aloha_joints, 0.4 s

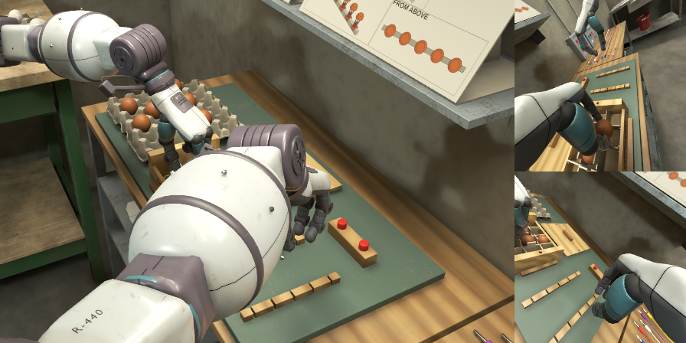R joints 124 75 -99 111 75 -51 24, 718 -383 174, 0 0 -100, 96 29 0, 19, tips 21 38 153, 30 78 155, 6 77 155. L joints 96 33 -70 107 70 -65 6, 689 -65 124, 0 0 -100, -45 89 0, 20, tips 22 -30 153, 22 -85 155, 9 -56 79. Torso joints 418. Base. Camera 258 -919 801, 47 66 -58, 83 -56 2
[1.671, 0.568, -1.220, 1.862, 1.218, -1.139, 0.104, 0.17, 0.022, -0.030, 0.153, 0.022, -0.085, 0.155, 0.009, -0.056, 0.079, 2.172, 1.308, -1.734, 1.935, 1.315, -0.894, 0.423, 0.16, 0.021, 0.038, 0.153, 0.030, 0.078, 0.155, 0.006, 0.077, 0.155, 0.418, 0.000, 0.000, 0.000]

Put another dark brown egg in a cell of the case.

[1.641, 0.569, -1.231, 1.855, 1.186, -1.116, 0.105, 0.04, 0.023, -0.042, 0.151, 0.024, -0.074, 0.153, 0.009, -0.056, 0.079, 2.172, 1.309, -1.734, 1.935, 1.315, -0.894, 0.423, 0.16, 0.021, 0.038, 0.153, 0.030, 0.078, 0.155, 0.006, 0.077, 0.155, 0.418, 0.000, 0.000, 0.000]
